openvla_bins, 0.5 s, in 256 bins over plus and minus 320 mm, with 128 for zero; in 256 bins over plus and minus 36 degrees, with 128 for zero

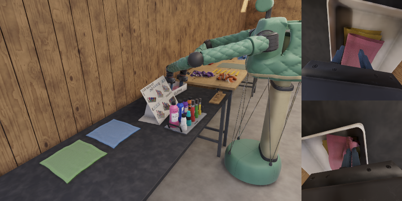R 324 -155 2165, -9 87 49, 76 37 -53, 4. L 186 -118 2035, -1 90 44, -71 -31 62, 44. Base. Camera 774, -5 -92 -39

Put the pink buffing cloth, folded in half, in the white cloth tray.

128 128 128 128 128 128 11 129 133 130 122 134 124 102 128 128 128
